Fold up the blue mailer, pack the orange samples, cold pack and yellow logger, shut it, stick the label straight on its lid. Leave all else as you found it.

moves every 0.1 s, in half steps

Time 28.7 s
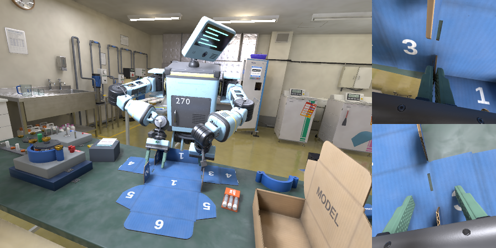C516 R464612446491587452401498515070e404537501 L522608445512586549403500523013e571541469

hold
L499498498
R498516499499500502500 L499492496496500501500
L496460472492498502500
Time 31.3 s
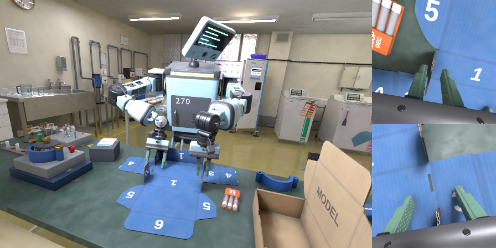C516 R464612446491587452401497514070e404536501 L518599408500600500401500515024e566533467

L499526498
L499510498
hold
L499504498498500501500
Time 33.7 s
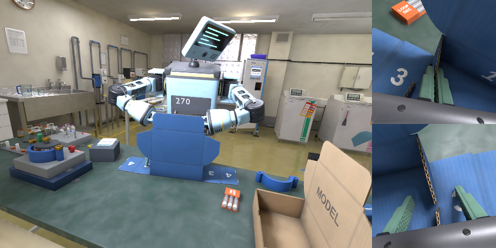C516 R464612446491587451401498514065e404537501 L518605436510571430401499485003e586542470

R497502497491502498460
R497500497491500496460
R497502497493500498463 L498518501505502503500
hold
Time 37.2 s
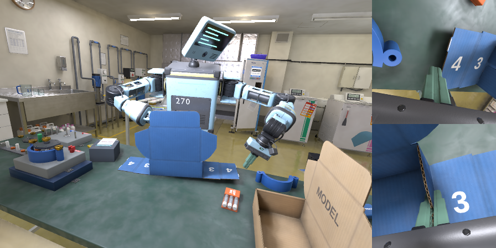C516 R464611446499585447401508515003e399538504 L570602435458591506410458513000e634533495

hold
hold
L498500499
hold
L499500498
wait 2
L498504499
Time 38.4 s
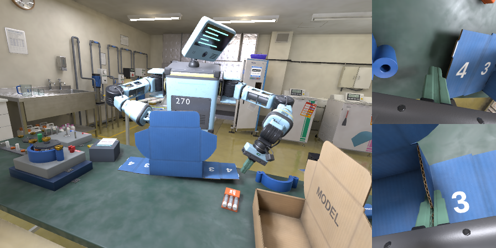C516 R464611446499585447401508515003e399538504 L568610436459591506410458513000e632537493

L482526501
L476512503
L472502504
L470498504
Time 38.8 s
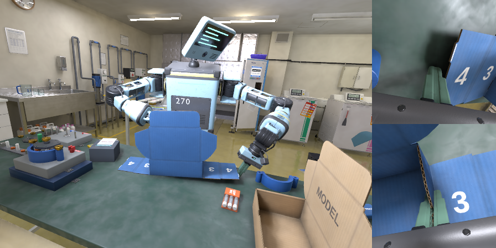C516 R464611446499585447401508515003e399538504 L563614436459591506410458513000e630539492

R500510500501500502500 L471488502
R500510500502500506500 L470476502
R504510501500500506500 L462462505501502502500
R506510500501500504500 L456454506e492480488
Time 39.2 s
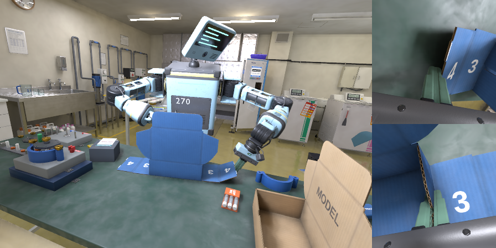C516 R463611446494585448401502515003e401537503 L558609437459591506410458513000e629538490

R504510501501500502500 L455448504
R504510501501500504500 L458448506500500500512
L464454504
L470458502501500502526
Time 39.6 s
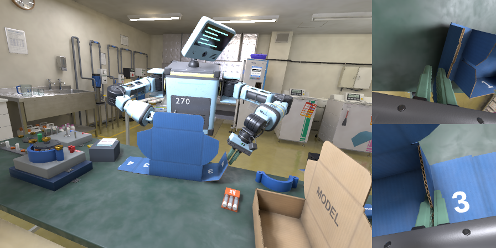C516 R463611446492585448401500515003e402537502 L550598438459591506410458513011e627533488

L470462502
L466468503500500500523
L462476505
L462484505500500500508
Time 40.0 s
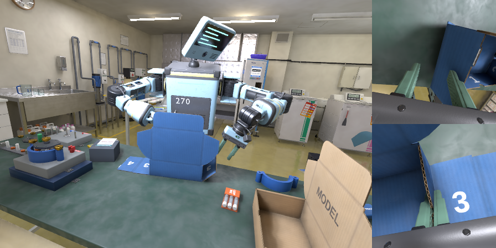C516 R463611446492585448401500515003e402537502 L543591439459591506410458513048e625531485

L456488506
L450492506e473494479
L444500508e466496474
L441512506e462504475
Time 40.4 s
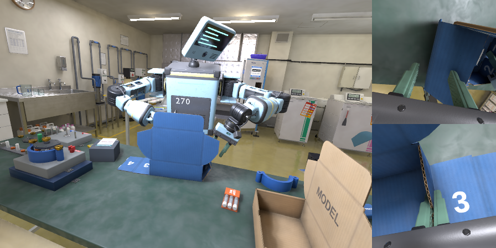C516 R464611446492585448401500515003e402537502 L532589441458591506410458513051e619531481

L444528508e460514478
L448540506e461520480
L455542504e464520481
L465540502500502494500
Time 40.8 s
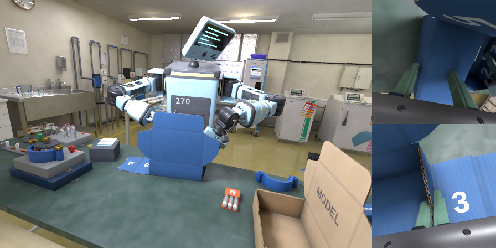C516 R464611446492585448401500515003e402537502 L521595442458591506410458513051e611534476

L479538500498500484500
L489538499496500472500
L498536499497500466500
L499536498496500464495
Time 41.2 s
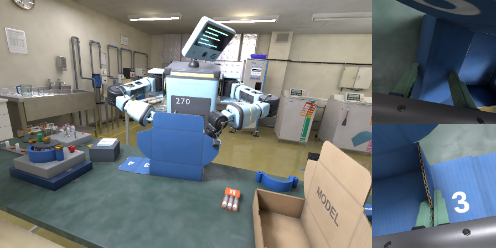C516 R464611446492585448401500515003e402537502 L518603443474597504404474514051e601534472

L503534497494500464500
L506532498495500466488
L510532497496500470500
L510528499497500476490
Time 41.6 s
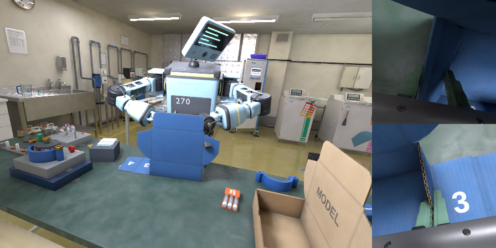C516 R464611446492585448401500515003e402537502 L519608442499600500401499515037e590533469

L516520498497500482490
L512516497499500490490e487496497
L514514498500500494490
L518514497501500498490
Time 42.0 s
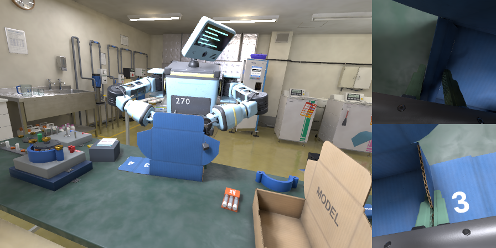C516 R464611446492585448401500515003e403537502 L521610442506600498401506515029e587532468

L518512497502500499490
L516508498501500502490
L512506499501500504490
L510504497501498504490
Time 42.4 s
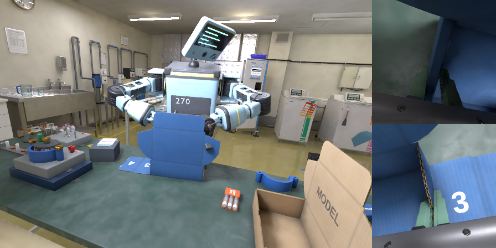C516 R464611446492585448401500515003e403537502 L522610442500600499401500515020e591532469

L508504498502498499490
L506504498501500498491
L504504499501500496491
L504504499501500496492
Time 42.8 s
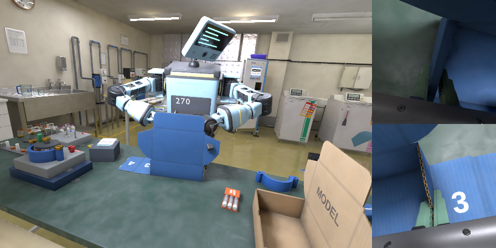C516 R464611446492585448401500515003e403537502 L523610442498600500401499515016e592533469

L504504499499500496492
L504504499499500496510
L499506498501500496505
L497508497500502494511
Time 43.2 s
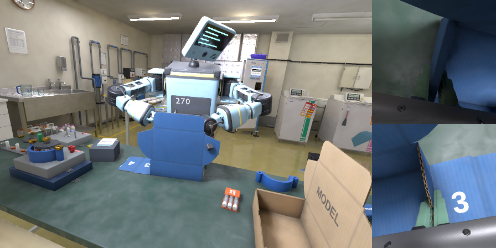C516 R464611446492585448401500515003e403537502 L523609442500600500401500515014e592533469

L499512496498502486500
L501516498498500480493
L503516497499500482491
L505506496498500492477
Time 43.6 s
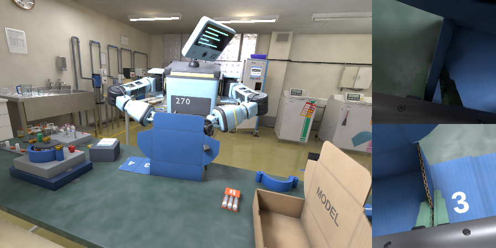C516 R464611446492585448401500515003e403537502 L523611441509600499402509515019e587533468

L504506499499500496500
L502506499
L504504499499500496500
L504502499500500500500
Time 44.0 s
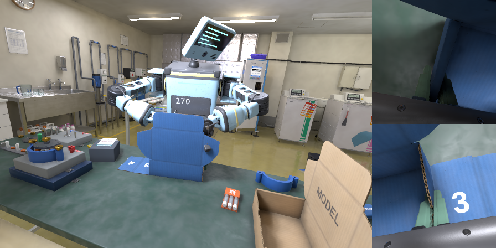C516 R464611446492585448401500515003e403537502 L523611441507600498401507516012e588533468

L502500499501500502500
L502498499501500502500
L502496499501500502500
L504494499501500502500
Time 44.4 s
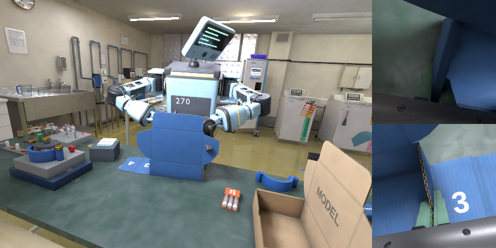C516 R464611446492585448401500515003e402537502 L523611442502600499401502515009e591533469

hold
hold
hold
hold
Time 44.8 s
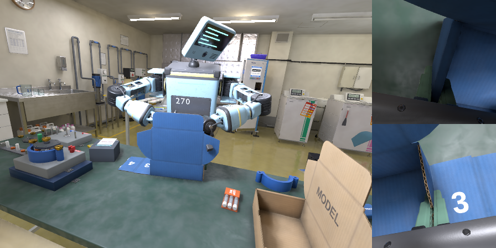C516 R464611446493585448401501515003e402537502 L524610441502600499401502515009e591533469

L499500498501500502506
hold
hold
L496500499
L494502500501500504500
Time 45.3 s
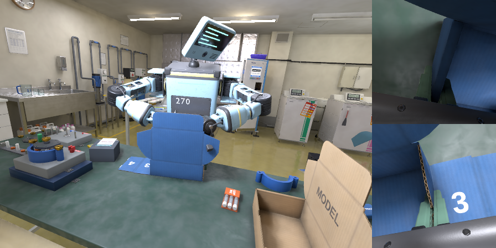C516 R464611446493585448401501515003e402537502 L524610441501600499401502516009e591533469

L494506500
L494508500
L494510500
L494510502
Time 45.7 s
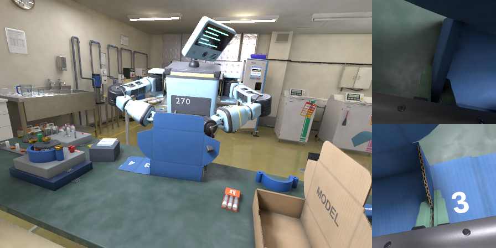C516 R464611446492585448401500516003e403537502 L523611441500600499401500516009e591534469

hold
hold
hold
hold
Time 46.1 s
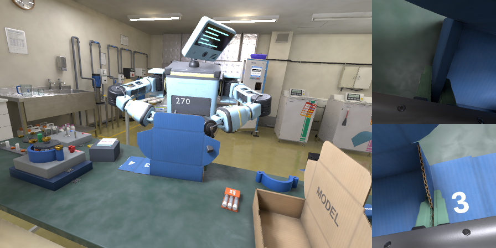C516 R464611446492585448401500516003e403537502 L523611441500600499401501516009e591534469

hold
L496512499
L497516497501502502500
L497518497
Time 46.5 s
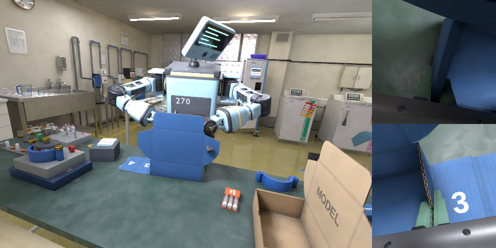C516 R464611446492585448401500516003e403537502 L523612441500600499401500516010e591534469

L497518497
L498516499
hold
hold
R498508501 L498510501502502499490
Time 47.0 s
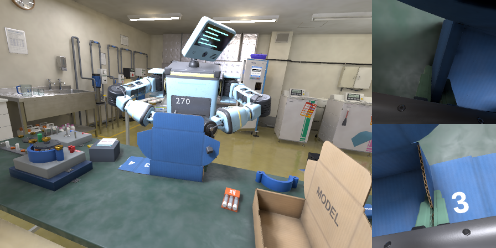C516 R464611446492585448401500516003e403537502 L523612441500600499401500516009e591535469

R500506500 L498506501502500499500
R503506495500496500500 L502506499
R507506488500494500500 L505506496502496501500
R514506477500492500500 L513506494502492501500e507496502
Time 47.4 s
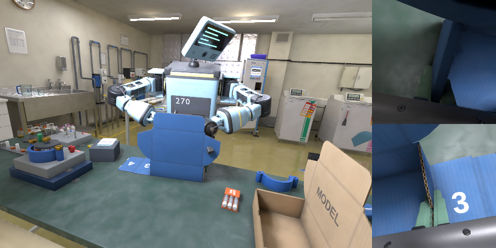C516 R465611444493585448401500513003e403537501 L524612440500600499401500515009e592535469

R521506471500488500500 L519506495502490499500
R523506471500488500500 L521506494502488499500
R521506471500488500500 L521506494502490499500
R518506476500490500500 L517506495502492499500
